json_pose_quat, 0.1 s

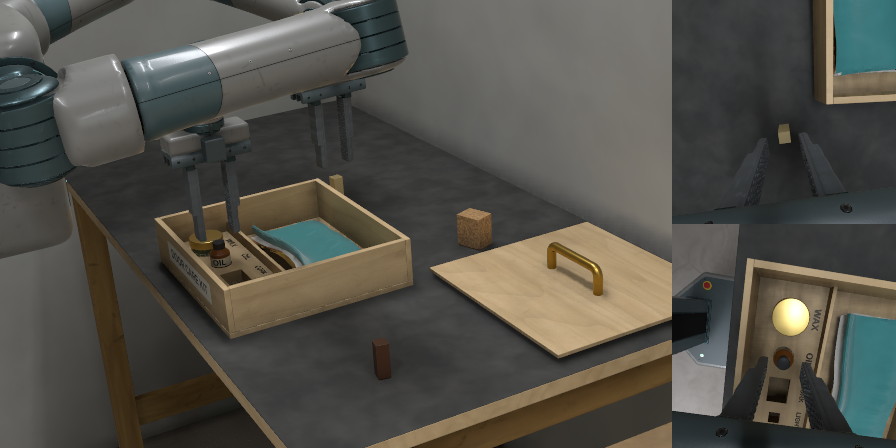R 368 60 88, 0 0 -100, 100 2 0, 44. L 659 244 90, 0 0 -100, -99 -11 0, 42. Base. Camera -94 -1497 741, 36 85 -38, 90 -42 -9
{"right": {"position": [0.368, 0.060, 0.088], "rotation": [0.002, -0.701, -0.713, 0.000], "gripper": 0.044}, "left": {"position": [0.659, 0.244, 0.090], "rotation": [0.001, 0.744, -0.668, 0.001], "gripper": 0.042}, "base": [0.000, 0.000, 0.000]}

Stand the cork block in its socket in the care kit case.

{"right": {"position": [0.375, 0.059, 0.110], "rotation": [0.002, -0.701, -0.713, 0.001]}, "left": {"rotation": [0.002, 0.743, -0.669, 0.001]}}
